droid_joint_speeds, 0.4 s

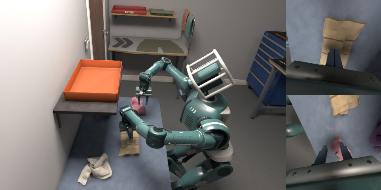R joints 113 55 -100 117 -74 92 -28, 391 -217 152, 0 1 -100, 100 -1 0, 41. L joints 102 15 -107 81 -68 83 -28, 467 38 67, -16 1 -99, 99 0 -16, 1. Torso joints 254. Base. Camera 464 979 1028, -5 -83 -56, -100 2 6

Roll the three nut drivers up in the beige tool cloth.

[0.00, 0.00, 0.00, 0.00, 0.00, 0.00, 0.00, 0.63, 0.09, 0.08, -0.03, 0.32, -0.18, -0.17, 0.23, 0.62, 0.000, 0.000, 0.000, 0.000]
